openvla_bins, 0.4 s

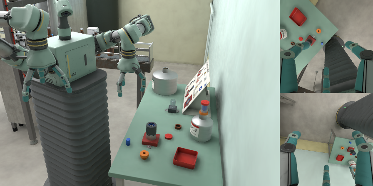R -330 -15 885, -1 89 46, 54 -38 75, 142, tips 0 -82 147, 71 41 147, -71 41 147. L -49 -21 1123, -1 89 46, -54 38 -75, 105, tips 0 64 147, 51 -29 147, -51 -29 147. Base. Camera 1680, 1 -89 -46

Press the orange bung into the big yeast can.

128 128 128 128 128 128 255 128 128 128 128 128 128 128 128 128 144 189 164 128 128 128 137 128 119 128 119 133 128 137 133 128 128 128 128
